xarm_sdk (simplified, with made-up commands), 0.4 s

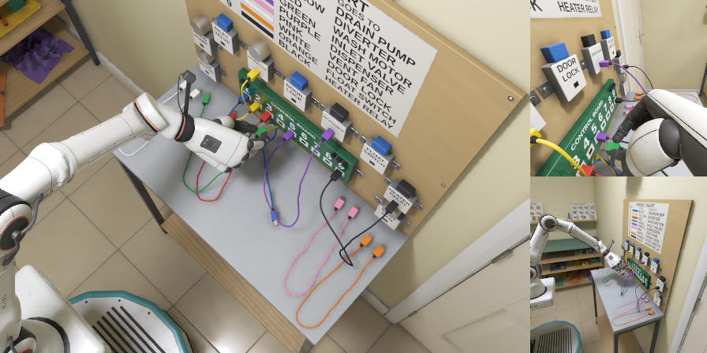R 783 -7 164, 70 0 -72, 0 -100 -1, 0, tips 19 53 176, 23 86 178, 9 64 89, -15 61 80, -31 59 72. Base. Camera 362 -460 1368, 27 27 -92, 69 -72 -1
arm.set_servo_cartesian([782.5, -6.7, 164.1, -179.4, -44.1, -0.5])
arm.set_gripper_position(3)
arm.move_thumb(19.3, 53.3, 175.7)
arm.move_index(22.9, 86.5, 177.7)
arm.move_middle(9.3, 63.6, 89.1)
arm.move_ring(-14.7, 60.5, 79.7)
arm.move_little(-31.4, 59.4, 72.2)
base.move(0.0, 0.0, 0.0)

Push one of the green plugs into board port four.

arm.set_servo_cartesian([812.5, -12.3, 128.4, -179.9, -44.4, -0.5])
arm.set_gripper_position(4)
arm.move_thumb(20.3, 69.3, 170.7)
arm.move_index(25.2, 69.2, 172.3)
arm.move_middle(9.2, 63.8, 89.2)
arm.move_ring(-14.6, 60.6, 79.6)
arm.move_little(-30.7, 59.2, 72.4)
